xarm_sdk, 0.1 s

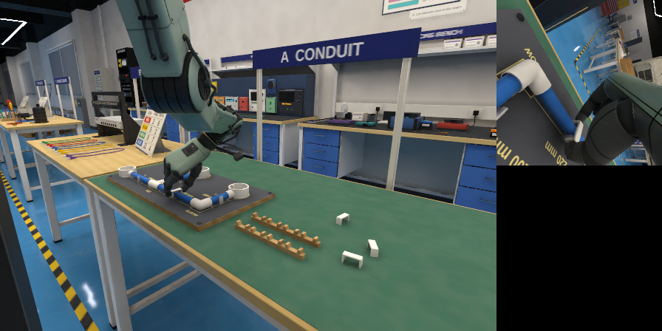R 222 455 43, -22 44 -87, -92 -38 4, 21, tips 18 28 148, 20 83 150, 8 54 76, -13 52 67. Camera 90 -350 337, 40 87 -27, 91 -42 -1
arm.set_servo_cartesian([221.7, 455.2, 43.1, 177.3, 29.7, -68.8])
arm.set_gripper_position(152)
arm.move_thumb(18.4, 28.5, 148.4)
arm.move_index(20.2, 82.7, 149.8)
arm.move_middle(8.2, 53.7, 75.9)
arm.move_ring(-13.3, 51.6, 66.9)

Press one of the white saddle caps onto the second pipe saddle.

arm.set_servo_cartesian([221.7, 455.3, 44.9, 177.3, 29.7, -68.8])
arm.set_gripper_position(224)
arm.move_thumb(19.4, 20.5, 148.4)
arm.move_index(19.2, 91.7, 149.8)
arm.move_middle(8.2, 52.7, 81.9)
arm.move_ring(-13.3, 49.6, 72.9)
